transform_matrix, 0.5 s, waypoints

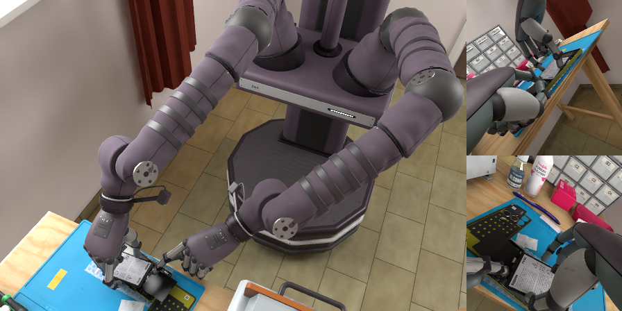R 816 -177 28, 5 9 -99, 100 3 5, 36, tips 15 6 140, 15 78 141, 7 35 80, -9 32 70, -22 32 63. L 749 -67 -9, 30 -25 -92, -72 57 -39, 0, tips 34 -89 105, 30 -118 140, 5 -32 67, -8 -29 61, -21 -30 56. Camera 1050 174 839, -58 -26 -77, -42 91 0
right matrix: -0.038 0.998 0.047 0.816 0.995 0.033 0.095 -0.177 0.093 0.050 -0.994 0.028; gripper: 0.036; thumb: 0.015 0.006 0.140; index: 0.015 0.078 0.141; middle: 0.007 0.035 0.080; ring: -0.009 0.032 0.070; little: -0.022 0.032 0.063
left matrix: -0.623 -0.723 0.299 0.749 -0.782 0.570 -0.253 -0.067 0.012 -0.391 -0.920 -0.009; gripper: 0.000; thumb: 0.034 -0.089 0.105; index: 0.030 -0.118 0.140; middle: 0.005 -0.032 0.067; ring: -0.008 -0.029 0.061; little: -0.021 -0.030 0.056

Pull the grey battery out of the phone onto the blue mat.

right matrix: -0.038 0.998 0.046 0.817 0.995 0.033 0.095 -0.177 0.093 0.050 -0.994 0.024; gripper: 0.032; thumb: 0.015 0.012 0.140; index: 0.015 0.072 0.141
left matrix: -0.616 -0.740 0.269 0.743 -0.788 0.580 -0.207 -0.064 -0.003 -0.339 -0.941 -0.024; index: 0.026 -0.095 0.146; little: -0.022 -0.030 0.056
